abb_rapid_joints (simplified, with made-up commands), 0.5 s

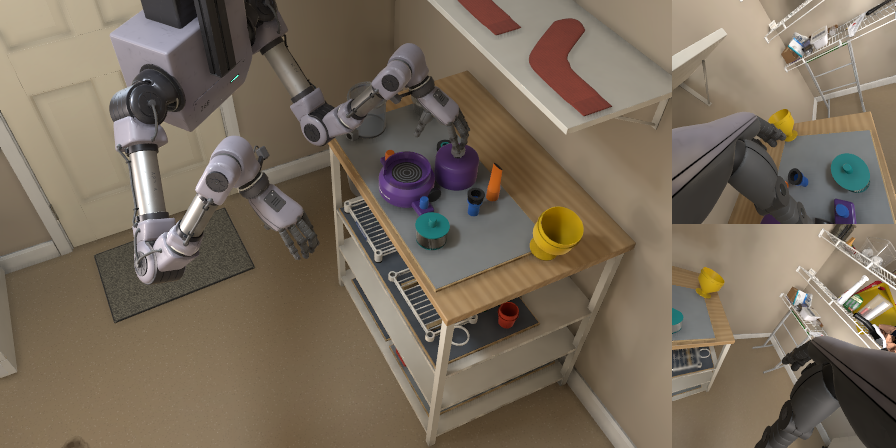R joints 33 38 127 -138 115 -156, 449 -260 365, 0 0 -100, 100 0 0, 96, tips 15 -12 123, 26 105 124, 5 106 125, -16 106 122, -40 102 103. L joints 37 -10 106 -10 -105 -3, 582 223 311, 0 0 -100, -100 0 0, 96, tips 15 12 123, 26 -105 124, 5 -106 125, -16 -106 122, -40 -102 103. Torso joints 613. Base. Camera 1050 -994 1464, -36 55 -75, 86 50 -4
T_ROB_R: MoveAbsJ [33.0,37.6,127.4,-137.6,114.9,-155.7], v10, fine, tool0;
T_ROB_R: g_MoveTo 96.0;
T_ROB_R: Set_thumb [15.0,-12.0,123.1];
T_ROB_R: Set_index [25.9,105.4,124.4];
T_ROB_R: Set_middle [5.0,106.3,125.3];
T_ROB_R: Set_ring [-16.1,106.2,121.7];
T_ROB_R: Set_little [-39.7,102.0,103.2];
T_ROB_L: MoveAbsJ [36.8,-9.6,105.7,-10.1,-105.4,-2.8], v10, fine, tool0;
T_ROB_L: g_MoveTo 96.0;
T_ROB_L: Set_thumb [15.0,12.0,123.1];
T_ROB_L: Set_index [25.9,-105.4,124.4];
T_ROB_L: Set_middle [5.0,-106.2,125.3];
T_ROB_L: Set_ring [-16.1,-106.4,121.7];
T_ROB_L: Set_little [-39.7,-102.0,103.2];
Set_torso [612.7];
Set_base [0.0,0.0,0.0];

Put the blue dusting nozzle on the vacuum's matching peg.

T_ROB_R: MoveAbsJ [33.1,37.5,127.4,-137.8,115.1,-155.9], v40, fine, tool0;
T_ROB_L: MoveAbsJ [36.8,-9.6,105.8,-9.9,-105.3,-2.7], v50, fine, tool0;
Set_base [-1.0,1.8,-2.2];
